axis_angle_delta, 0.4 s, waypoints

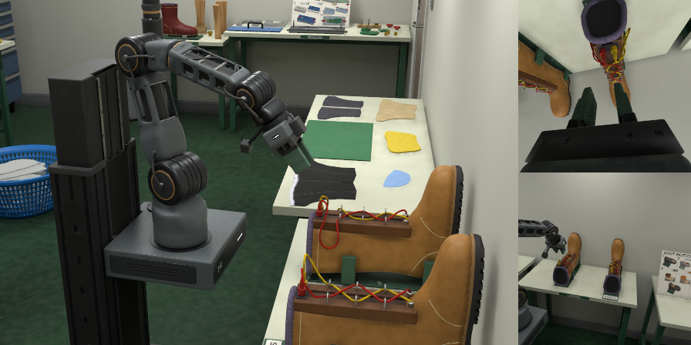R 390 -81 277, 57 0 -82, -1 100 -1, 31. Base. Camera 668 -1458 799, -25 90 -36, 96 26 0

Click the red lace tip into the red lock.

position: 0.2 0.1 0.8; rotation: 0.55 -0.62 0.56 0.1; gripper: 6.0
base: 0.0 0.0 0.0
